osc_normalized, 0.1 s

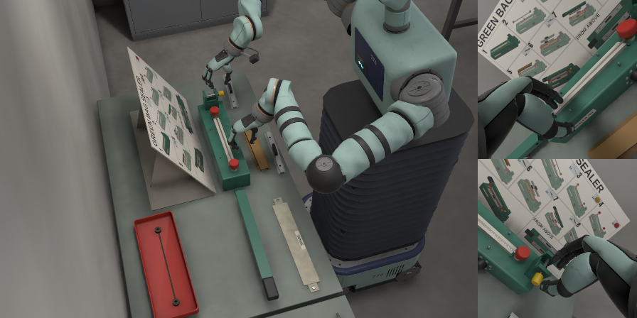R 498 -198 150, 1 0 -100, 100 -3 1, 33, tips 13 17 105, 18 62 106, 3 62 105. L 483 23 106, 0 0 -100, -100 -1 0, 35, tips 12 -15 105, 18 -64 106, 3 -63 105. Base. Camera 744 1012 1245, -16 -63 -76, -96 27 -3

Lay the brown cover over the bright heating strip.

[-0.068, -0.119, -0.015, 0.008, 0.009, -0.022, 0.16, 0.000, 0.000, 0.000, 0.000, 0.000, 0.000, 0.000, 0.000, 0.000, -0.089, -0.099, -0.059, 0.000, 0.000, 0.000, 0.12, 0.000, 0.000, 0.000, 0.000, 0.001, -0.006, 0.000, 0.000, 0.000, 0.000, 0.000, 0.000]
